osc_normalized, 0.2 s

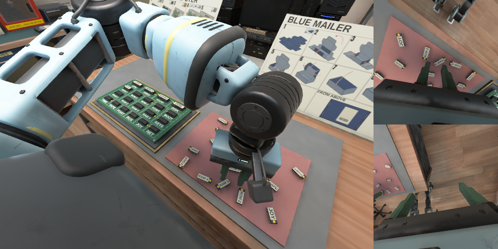R 436 -317 283, 0 0 -100, 0 -100 0, 110. L 381 74 66, -1 0 -100, -35 94 0, 28. Base. Head 39 46. Camera 190 50 410, 53 44 -73, 63 -77 0

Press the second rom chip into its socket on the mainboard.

[0.000, 0.000, 0.000, 0.000, 0.000, 0.000, -1.00, -0.026, -0.147, -0.059, 0.003, -0.005, -0.092, 0.49, 0.000, 0.000, 0.000, 0.000, 0.000]
